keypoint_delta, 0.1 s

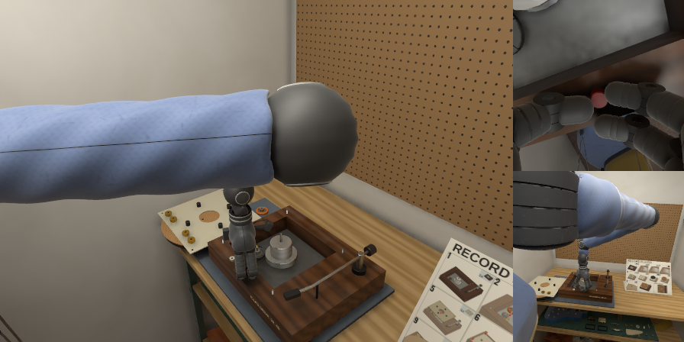R -68 702 734, -1 100 0, 18 0 -98, 4, tips 0 -16 159, 15 14 161, -15 7 158. Base. Camera 796, -2 47 88, 100 5 0

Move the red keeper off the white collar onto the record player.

R500501500498500507501500493t500496500i500505500m500505500 B500500500
